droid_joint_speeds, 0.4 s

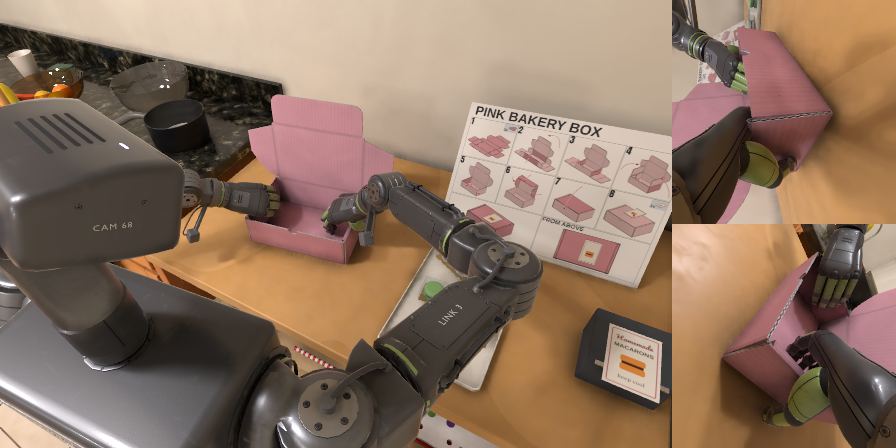R joints 83 29 -93 83 100 -45 -52, 546 -21 20, 30 2 -95, -7 100 0, 72, tips 15 2 124, 19 89 125, 4 89 125, -13 84 122, -27 86 109. L joints 59 62 -69 111 64 -34 -48, 539 200 42, 71 8 -70, -10 99 2, 5, tips 17 -37 123, 21 -56 124, 4 -58 124, -12 -58 121, -27 -59 109. Torso joints 387. Base. Camera -79 -308 714, 64 33 -69, 40 -92 -7

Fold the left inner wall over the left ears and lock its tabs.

[0.00, 0.00, 0.00, 0.00, 0.00, 0.00, 0.00, 0.25, 0.000, 0.000, 0.000, 0.000, 0.000, 0.000, 0.000, 0.000, 0.000, 0.000, 0.000, 0.000, 0.000, 0.000, 0.000, -0.06, -0.01, -0.01, -0.02, -0.07, 0.06, 0.01, 1.00, -0.013, 0.039, 0.026, 0.002, -0.022, 0.012, -0.001, -0.011, 0.001, 0.000, 0.000, 0.000, 0.000, 0.000, 0.000, 0.000, 0.000, 0.000, 0.000]
